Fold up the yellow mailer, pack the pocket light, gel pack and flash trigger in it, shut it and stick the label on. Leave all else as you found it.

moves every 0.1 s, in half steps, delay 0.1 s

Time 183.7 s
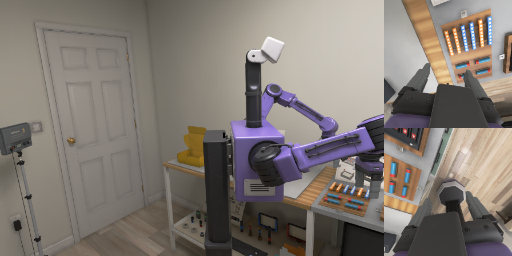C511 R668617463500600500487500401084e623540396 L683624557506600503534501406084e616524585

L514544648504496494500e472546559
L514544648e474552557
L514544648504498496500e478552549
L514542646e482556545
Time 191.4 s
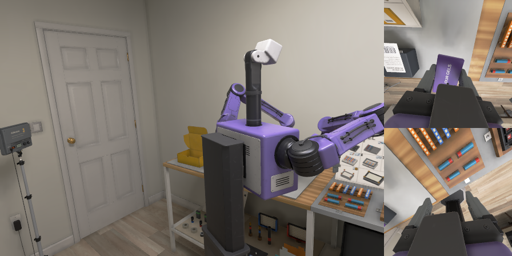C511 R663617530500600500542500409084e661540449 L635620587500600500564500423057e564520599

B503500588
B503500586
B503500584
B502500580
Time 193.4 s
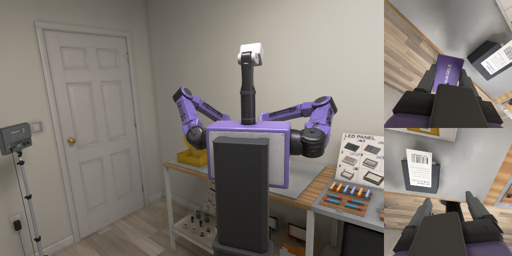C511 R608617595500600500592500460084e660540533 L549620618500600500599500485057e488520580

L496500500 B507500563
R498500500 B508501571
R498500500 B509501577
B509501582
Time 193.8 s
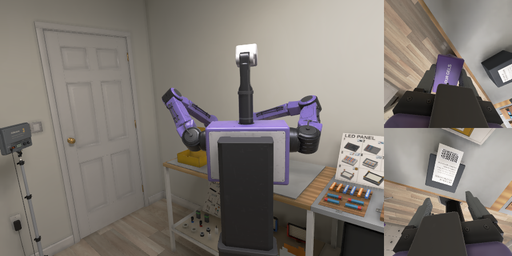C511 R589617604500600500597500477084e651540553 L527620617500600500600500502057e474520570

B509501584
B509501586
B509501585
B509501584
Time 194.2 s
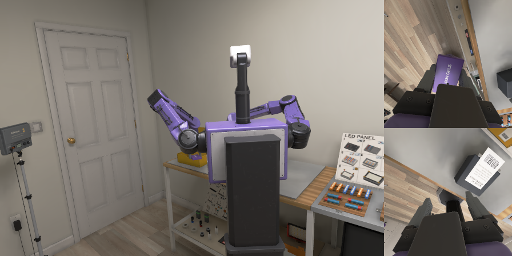C511 R561617613500600500600500500084e634540577 L498620611500600500597500526057e458520552

B509501580
B509501575
B508501569
B507500561
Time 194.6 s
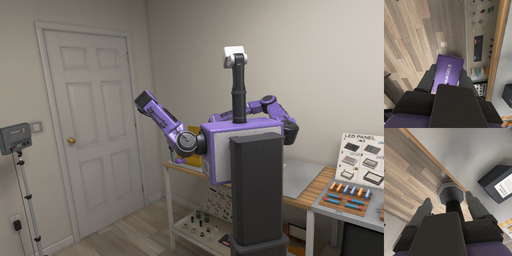C511 R534617614500600500597500523084e613540596 L473620598500600500588500547057e447520532

B505500552
L502498500 B504500542
R504498500 B503500533
B503500521
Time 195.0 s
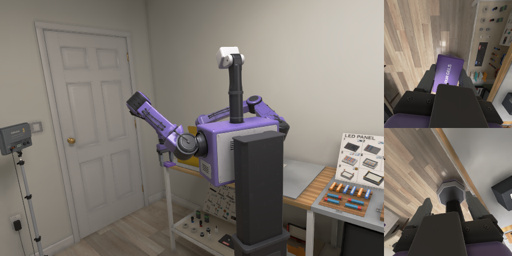C511 R515617612500600500593500537084e596540605 L457620586500600500580500560057e442520516

R504500502 L502500502 B502500510
L504500504
hold
hold
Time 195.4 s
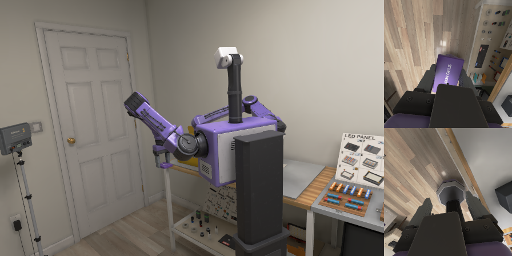C511 R511617611500600500591500541084e592540608 L454620583500600500577500563057e441520513

hold
hold
R500500500
hold
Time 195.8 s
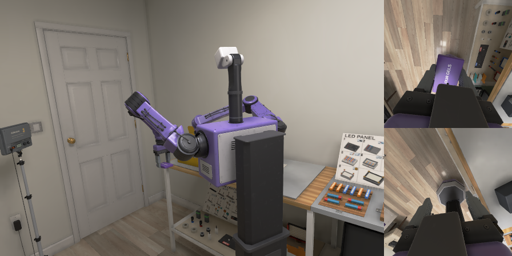C511 R511617611500600500591500541084e592540608 L454620583500600500578500563057e441520513

hold
R518486541502496502500
R533474585504492502500
R549462622504488502500e552508510
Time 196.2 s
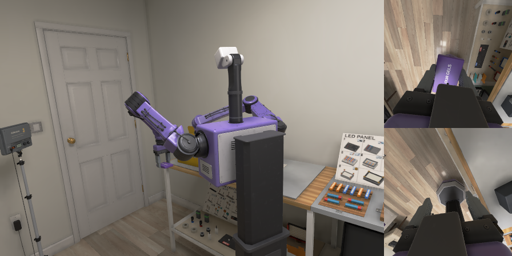C511 R512617612500600500591500541084e593540608 L454620583500600500578500563057e441520513

R557458634504488502500e554512510
R561456636504486502500e550516510
R563456634506486504497e546514508
R567452631506486504500e542514506
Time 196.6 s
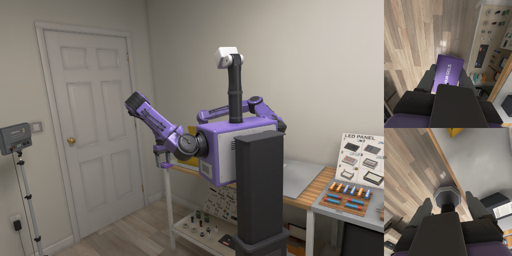C511 R520611631498600502588501547084e601541609 L454620583500600500578500563057e441520513

R571452629508488502500e536512505
R577448625508488502500e534510503
R583446619506488502500e530508501
R590442610506488504500
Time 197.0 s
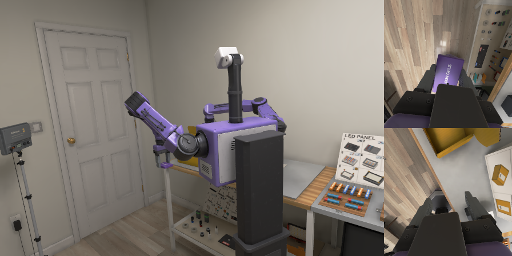C511 R531603652496600505584500554081e607543610 L454620583500600500578500563057e441520513

R598440600506490504500
R606436588506490504500
R613434578506492502500e546496492
R621434565506492502500e554498490
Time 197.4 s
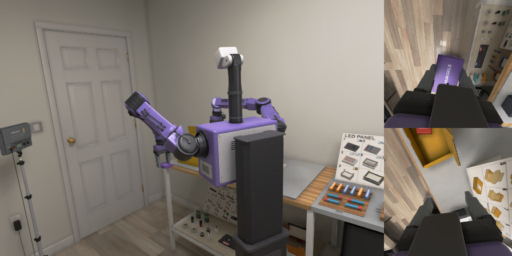C511 R546594668494600507581501559081e613543610 L454620583500600500578500563057e441520513

R626434557506492504500e560498488
R632438545506492504500e563496485
R636440537504492504500e563496481
R639444528504492502500e563498479
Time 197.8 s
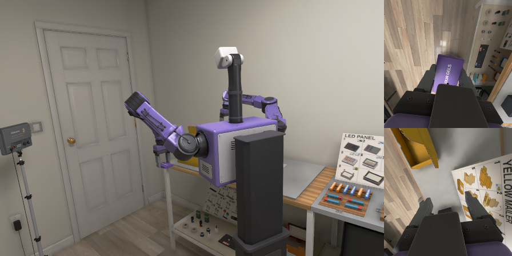C511 R565584678491599510578500563081e622543608 L454620583500600500578500563057e441520513

R643450522504492502500e563502477
R645456516e563504473
R649464510502492502500e561508476
R650472506502492502500
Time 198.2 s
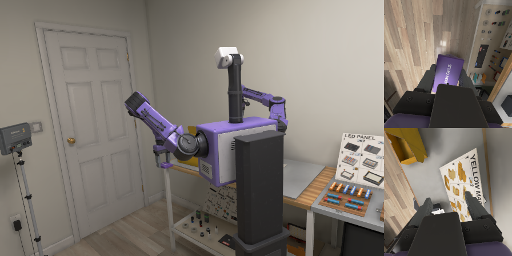C511 R587575682489599512575500566081e632543604 L454620583500600500578500563057e441520513

R652480502502492502500
R652488496504492502500
R652494492504492502500
R649502484504490502500
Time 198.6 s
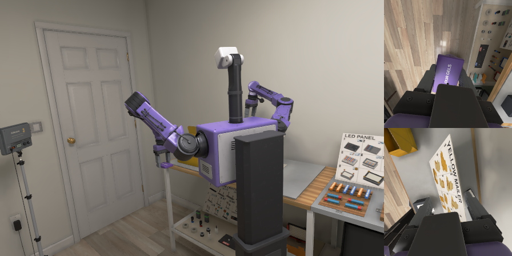C511 R611571683487598513572500569081e642545600 L454620583500600500578500563057e441520513

R649508480502490504500
R649516472504490504500
R647524468504490506500
R643532460506490506500
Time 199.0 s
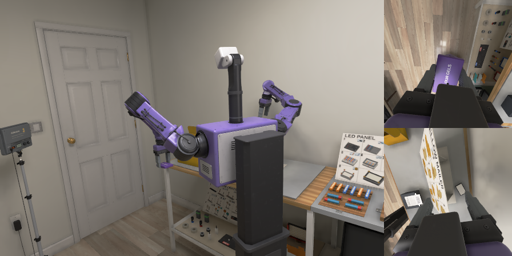C511 R638572679484598515568500574081e654550592 L454620583500600500578500563057e441520513

R638538456506490508500
R634550453506492508500
R626562453508490510500
R610582458508490512500
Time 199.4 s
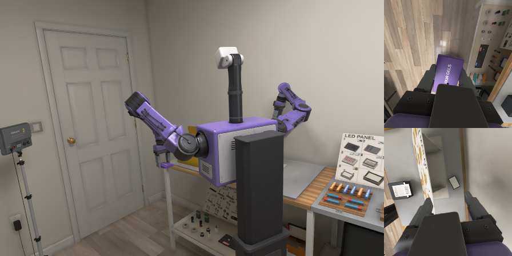C511 R657578673479596517564500577081e660555586 L454620583500600500578500563057e441520513

R589602464511490514500
R557622478511490516500
R532630489511492514500
R512598498508494510500
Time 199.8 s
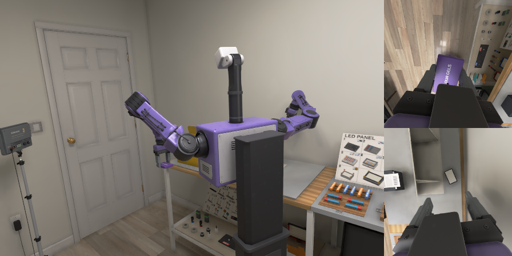C511 R673592667472594521560501580081e667564578 L454620583500600500578500563057e441520513

R502558500
hold
hold
hold
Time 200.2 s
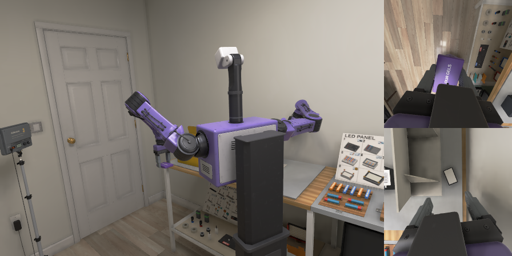C511 R674605667467592523557500582081e669568575 L454620583500600500578500563057e441520513

hold
hold
hold
R500496498
R498496498
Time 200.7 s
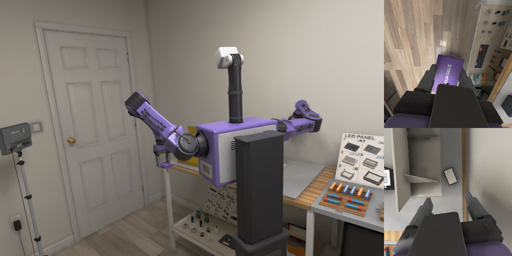C511 R674605667467592523557500582081e669568575 L454620583500600500578500563057e441520513

hold
hold
hold
L500500500
R500506500e500504500 L500506500e500506500
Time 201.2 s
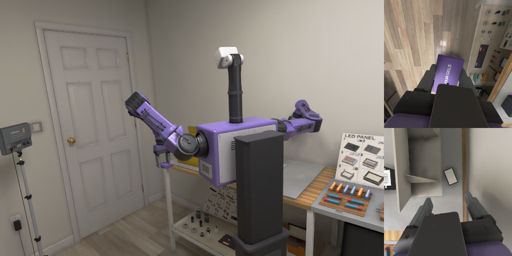C511 R674605667467592523558500582081e669568574 L454620583500600500578500563057e441520513

R500518500e500516500 L500518500e500518500
R500536500e500532500 L500534500e500536500
R500550500e500548500 L500550500e500550500
R500566500e502558498 L500566500e500558504
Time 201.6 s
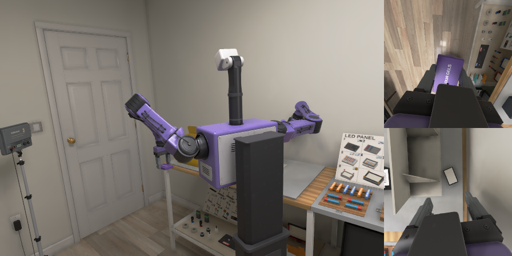C511 R674608667467592523557500582081e669570574 L454623583500600500578500563057e441522514

R500566500e502560498 L500568500e500560504
R500568500e502560498 L500568500e500560504
R500562500e500560500 L500562500e500560502
R500560500e500560500 L500558498e500560500
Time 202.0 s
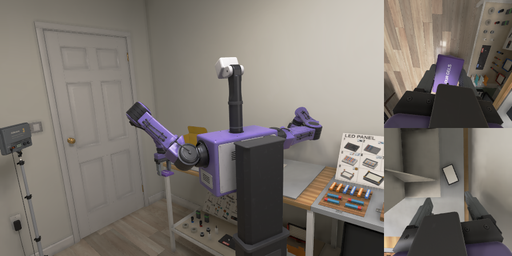C511 R674619667467592523558500582081e669579574 L454634583500600500578500563057e441531514

R500556500e500558500 L500556500e500558498
R500558500e500558500 L500558500e500558500
R500556500e500558500 L500558500e500558500
R500556500e500558500 L500558500e500558500
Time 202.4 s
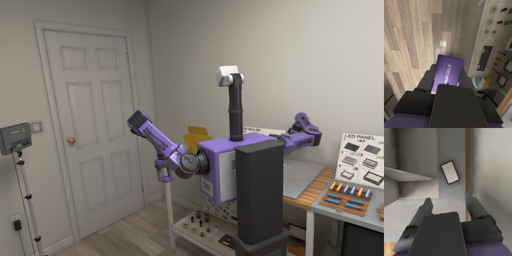C511 R674628667467592523558500582081e669588574 L454643583500600500578500563057e441541514

R500558500e500558500 L500558500e500558498
R500558498e500560500 L500556498e500558498
R500554498e500558500 L500554498e500558498
R500544500e500556500 L500544500e500554494
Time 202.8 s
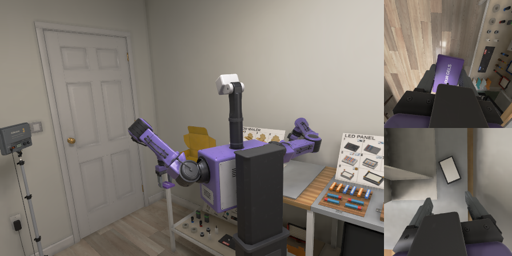C511 R674638667467592523557500582081e669600574 L454653583500600500578500563057e441552514

R500532500e500542502 L500532500e500540494
hold
hold
hold
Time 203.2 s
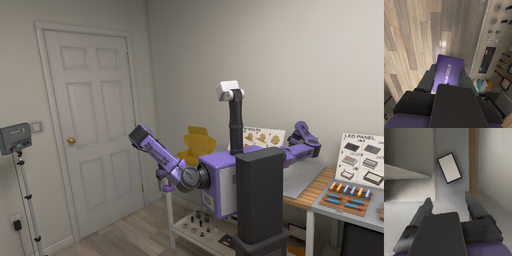C511 R674642667467592523558500582081e669605574 L454657583500600500578500563057e441557513

hold
R492502506506494510497
R483506515513488520495
R473516527515486523500
R467524537513488522500
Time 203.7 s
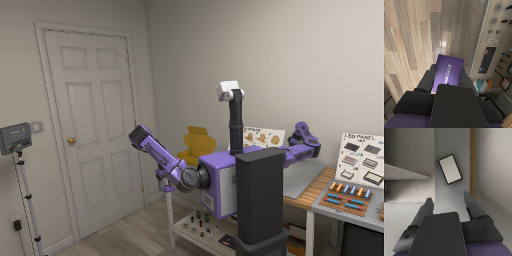C511 R673642668463590525556500583076e669605575 L454657583500600500578500563057e441557513

R464534545
R464538547
R473530535502500500500
R485518521
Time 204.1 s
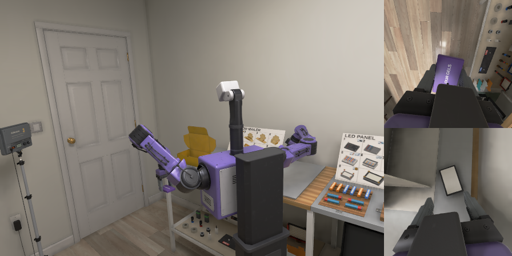C511 R668647674454584527551501586076e666603580 L454657583500600500578500563057e441557513

hold
hold
hold
hold
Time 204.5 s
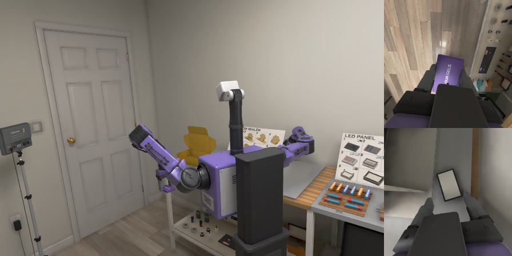C511 R666649677454585527551500586076e665602582 L454657583500600500578500563057e441557513

R481516517
R463532533
R452544542500498500500
R457544538
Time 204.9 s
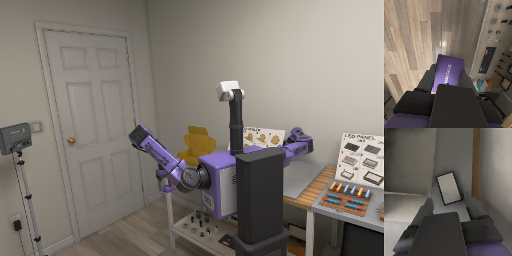C511 R663652680454584527551500586076e663602584 L454657583500600500578500563057e441557513

R471536525
R486524513
R496514504 L500498498
hold
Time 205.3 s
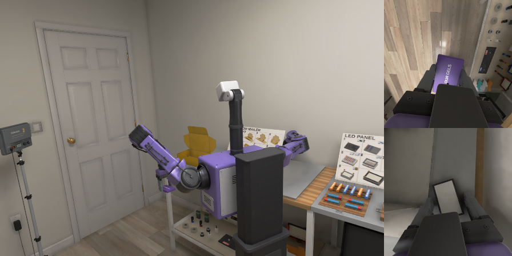C511 R658658684454585527550500586076e659602589 L454657583500600500578500563057e441557513

hold
R500502500500500500466
hold
R500502500
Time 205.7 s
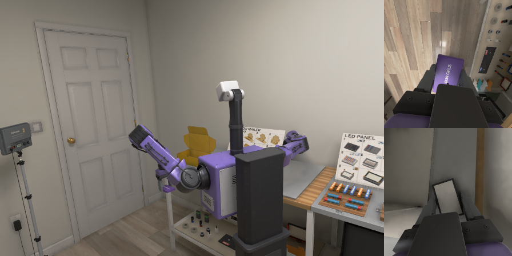C511 R658658683454584527550500586055e659602589 L454657583500600500578500563057e441557513

hold
hold
hold
R504484498
R512466492
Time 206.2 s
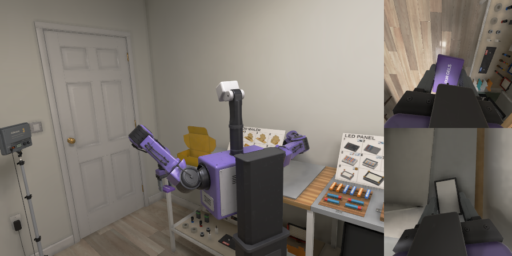C511 R658658683454584527550500586055e659602589 L454657583500600500578500563057e441557513

R525444481
R537432469
R548434454498504496500
R554444442494508492500
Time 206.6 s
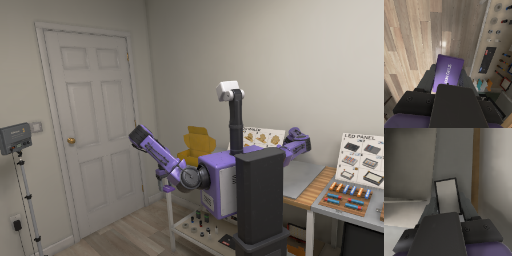C511 R662650681454585527551500586055e662601586 L454657583500600500578500563057e441557513

R557456432491512486500
R555464430489514484500
R542476446
hold
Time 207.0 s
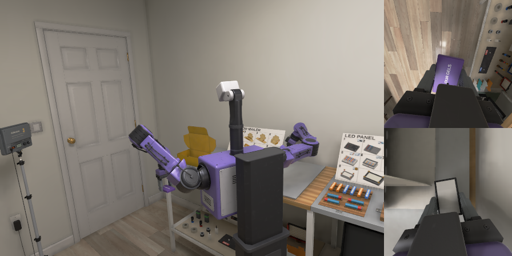C511 R671643670461588526556500583055e668604577 L454657583500600500578500563057e441557513

hold
hold
hold
hold
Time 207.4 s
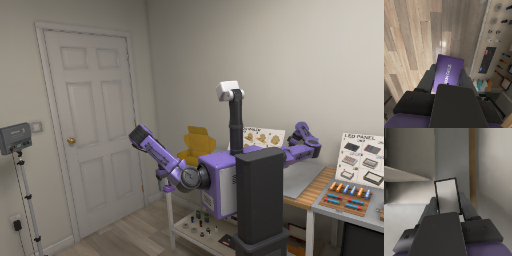C511 R673642668463589526557500582055e669605574 L454657583500600500578500563057e441557513

hold
hold
R498498498
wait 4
R500496500 L500496500
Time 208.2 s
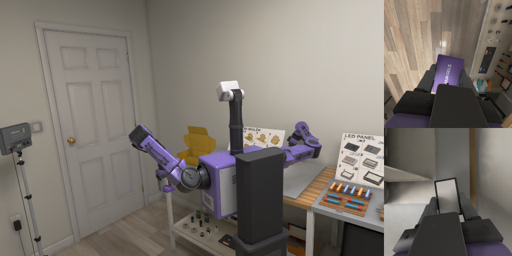C511 R673641668463589526557500582055e669606574 L454657583500600500578500563057e441557513

R500488500e500486500 L500488500e500488500
R500472500e500470500 L500474500e500474500
R500456498e500454500 L500456500e500458500
R498440498e500446500 L500442500e502446498
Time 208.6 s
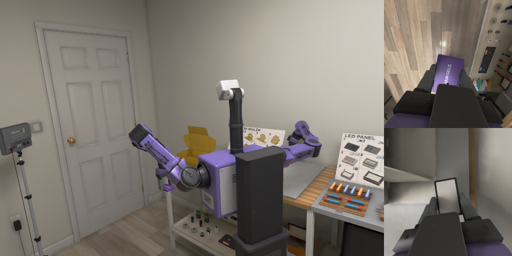C511 R673639668463589526557500582055e669604574 L454655583500600500578500563057e441556513

R498434498e498442502 L500434498e502440496
R500432500e498442502 L500432498e502438496
R500436500e498440502 L500436498e500440498
R500440500e500440500 L500440500e500442500
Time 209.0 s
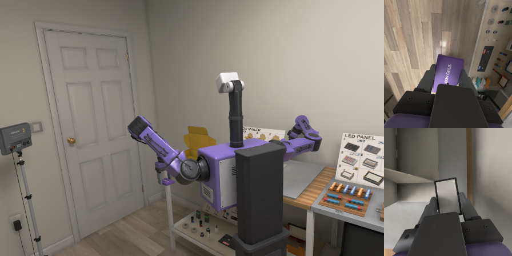C511 R673629668463589526557500582055e669595574 L454645583500600500578500563057e441547513

R500442500e500442500 L500444500e500442502
R500440500e500442500 L500442500e500442500
R500440500e500442500 L500442500e500442500
R500442498e500442500 L500442500e500442500
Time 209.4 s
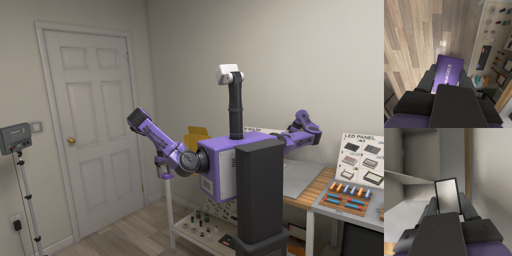C511 R673620668463589526557500582055e669586574 L454635583500600500578500563057e441538513

R500442498e500442500 L500442500e500442500
R498442500e500442500 L500442500e500442500
R500442500e500442500 L500444500e500442500
R500448500e500444500 L500448500e500444502
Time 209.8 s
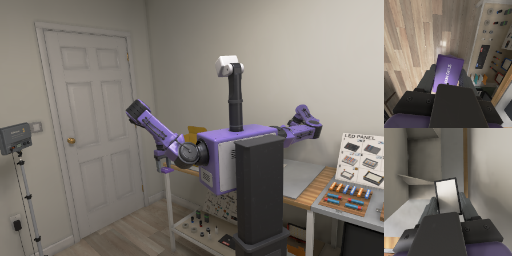C511 R673611668463589526557500582055e669577574 L454626583500600500578500563057e441529513

R500458498e502448498 L498458498e498450506
R500474498 L498472498
hold
R500494500 L500496500
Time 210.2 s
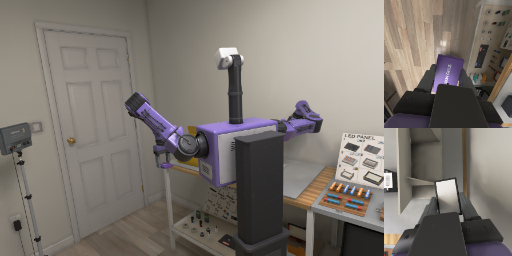C511 R673604668463589526557500582055e669569574 L454620583500600500578500563057e441521513

hold
hold
hold
R487470521484506489500
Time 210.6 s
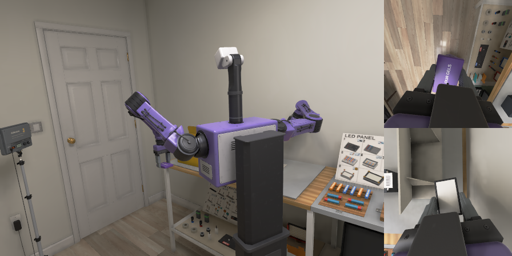C511 R673604668463589526557500582055e669568574 L454620584500600500578500563057e441520513

R470440539467512479500
R444408552467518477500
R422390553479524479500
R408382544497528484500
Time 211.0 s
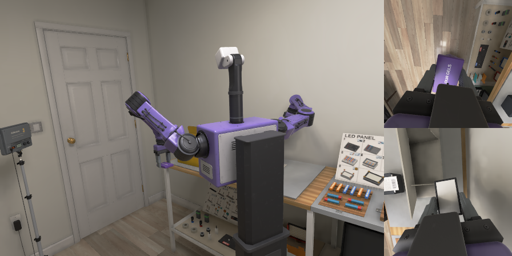C511 R668596673472595515562506578055e663561584 L455620584500600500578500563057e441520513

R399380532512528490500
R391388522520526497500
R383398517524524501500
R368416513524520503500
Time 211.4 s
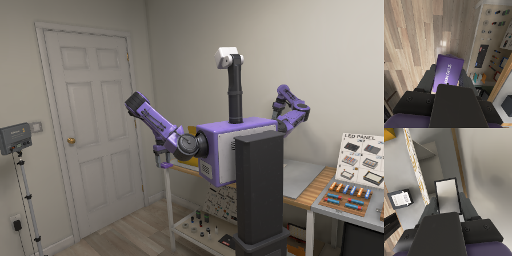C511 R652577679481595523573499568055e659554588 L454620583500600500578500563057e441520513

R356436508522514501500
R348464496518508501500
R345492486
R349522474506498502500
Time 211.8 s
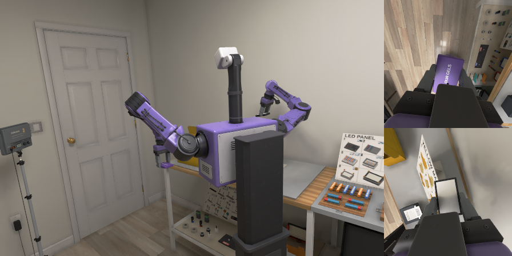C511 R630568680483592535579491561055e659552587 L454620584500600500578500563057e441520513

R352544464500496500500
R360562454496496500500e492508512
R366570443
R371574433494500500500
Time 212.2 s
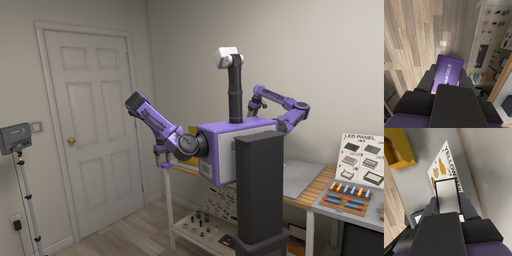C511 R606574675483592536578490561055e658551588 L454620584500600500578500563057e441520513

R377574425494502502500
R383574415492504502500
R388574410492508502500
R392572404492510502500
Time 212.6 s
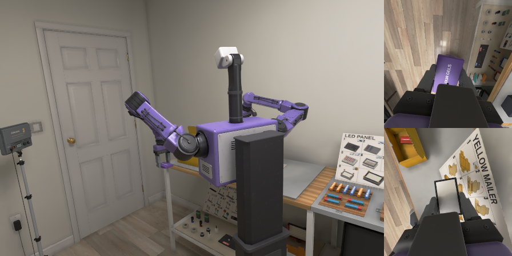C511 R587586663483593534579492560055e657552589 L454620583500600500578500563057e441520514

R396572400494514504500
R398570396494516504500e477492521
R400568392494516504500
R402568390494518504500
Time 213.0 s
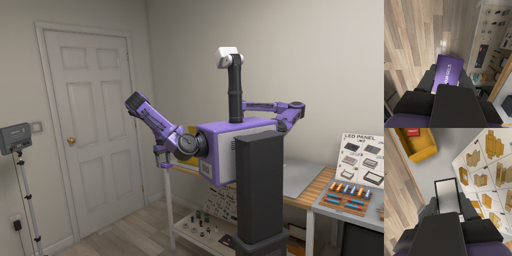C511 R570597648484593533584495554055e654551592 L454620583500600500578500563057e441520514

R403566388494518504500
R405566388494520504500e432470541
R412562391496518504500e422468541
R435546421496514504500e437480533
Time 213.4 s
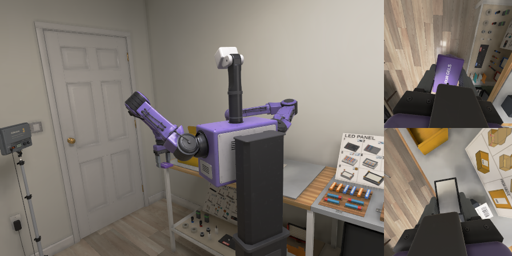C511 R555607631486594532589498545055e646547597 L454620583500600500578500563057e441520513

R464524453498508502500
R487508482
hold
hold
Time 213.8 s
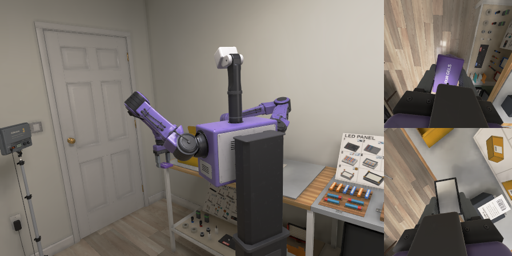C511 R548612623487594531591500541055e638544602 L454620583500600500578500563057e441520514

hold
hold
B500500501
B500500507
